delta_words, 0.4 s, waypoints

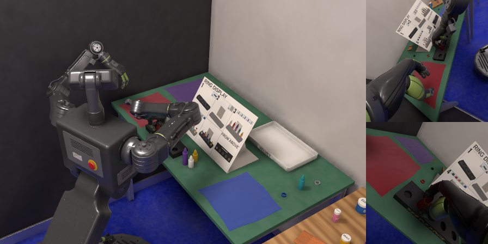R -122 1284 1714, 8 99 9, 71 -12 69, 29, tips 15 25 124, 24 70 125, 6 69 125, -10 41 62, -21 39 56. L -330 1140 1873, -1 100 -1, -98 0 21, 36, tips 14 -22 124, 21 -72 125, 4 -73 125, -10 -38 59, -21 -38 54. Base. Camera 1347, 0 59 81, 100 -1 0

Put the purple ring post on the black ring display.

R left 7 up 57 near 7 open 1t500499500i500501500m500501500r500500503l500500503 L right 0 close 1t500501500i500500500m500500500r500500500l500500500 B500500500
